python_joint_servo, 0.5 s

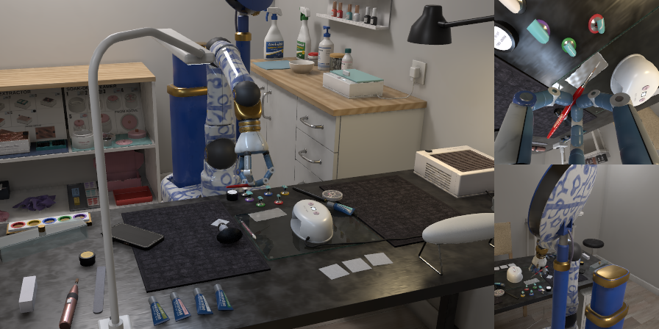R joints 12 -7 -1 114 -1 52 -26, 457 -94 830, 35 -9 -93, 92 24 32, 4, tips 0 -15 133, 6 4 132, -6 4 132. Torso joints 228. Base. Camera 1664 -792 1418, -82 46 -35, 49 87 0
arm.servo_j([0.208, -0.114, -0.020, 1.988, -0.009, 0.900, -0.450])
arm.gripper.move(0.004)
arm.move_thumb(0.000, -0.015, 0.133)
arm.move_index(0.006, 0.004, 0.132)
arm.move_middle(-0.006, 0.004, 0.132)
torso.move(0.228)
base.move(0.000, 0.000, 0.000)

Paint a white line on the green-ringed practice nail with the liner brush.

arm.servo_j([0.258, -0.019, -0.019, 1.883, -0.022, 1.078, 0.150])
arm.gripper.move(0.000)
arm.move_thumb(0.000, -0.012, 0.130)
arm.move_index(0.002, 0.001, 0.130)
arm.move_middle(-0.003, 0.002, 0.129)
